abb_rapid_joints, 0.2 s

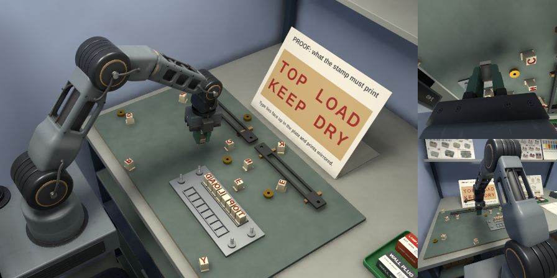R joints -5 34 96 3 54 -74, 530 50 92, -7 4 -100, 97 -22 -8, 19. Torso joints 504. Base. Camera -12 -851 1070, 39 62 -69, 84 -54 0
MoveAbsJ [-5.1,33.9,96.1,3.2,53.9,-74.3], vmax, fine, tool0;
g_MoveTo 18.9;
Set_torso [504.1];
Set_base [0.0,0.0,0.0];

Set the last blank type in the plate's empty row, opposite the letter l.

MoveAbsJ [1.5,32.1,99.8,1.3,58.7,-56.3], vmax, fine, tool0;
g_MoveTo 0.0;
